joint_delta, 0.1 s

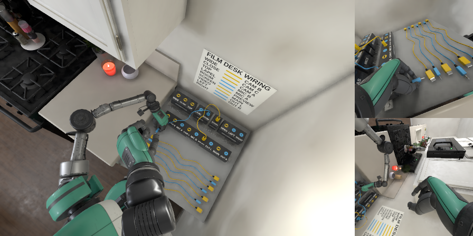R joints 151 -3 -50 44 102 -87 -53, 407 134 582, 70 24 -67, -32 95 1, 10, tips 15 29 125, 15 65 125, 6 44 74, -10 40 66, -21 39 60. L joints 112 58 -108 73 139 -78 -57, 531 275 16, -33 -10 -94, -32 95 1, 0, tips 15 -36 124, 16 -57 125, 7 -43 71, -10 -40 63, -21 -39 56. Torso joints 170. Base. Camera 355 17 1028, 29 22 -93, 77 -63 8

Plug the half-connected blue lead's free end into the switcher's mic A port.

R502499500497500499499499t500500500i499500500m500500499r500500500l500500500 L517501497502503490508501t502484495i503515494m500500498r500500498l500500498 B500500500
